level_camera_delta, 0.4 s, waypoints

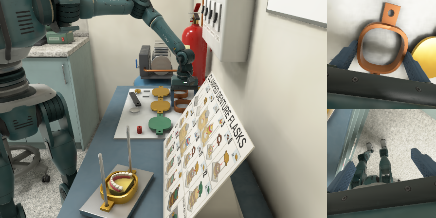R -446 122 488, 0 100 0, -76 0 -65, 110. L 89 478 1054, -1 100 -2, -100 -1 0, 88. Base. Camera 1347, 0 43 90, 100 0 0

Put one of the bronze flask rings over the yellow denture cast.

R500500500 L488449469500503500490 B500500500
